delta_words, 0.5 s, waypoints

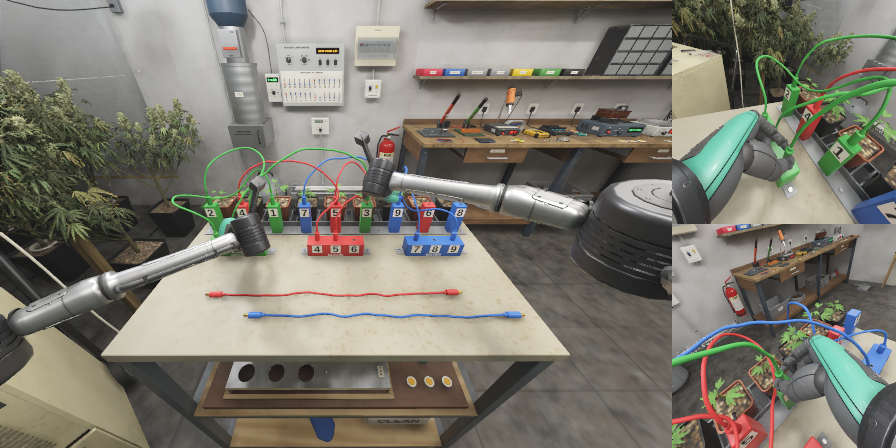R 95 309 584, -37 70 61, 87 3 50, 1, tips 15 37 125, 15 60 126, 7 45 62, -10 43 56, -22 41 51. L -228 369 485, 13 68 72, 98 1 -18, 2, tips 15 -35 124, 16 -58 126, 7 -45 63, -10 -42 56, -22 -42 51. Base. Head 0 28. Camera 451, 0 58 81, 100 0 0

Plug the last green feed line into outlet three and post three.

R right 1 down 7 away 1 close 1t501514495i503485495m500500500r500499500l500500500 L left 2 down 8 away 1 close 2t501487496i502513495m500500500r500500500l501500500 B500500500
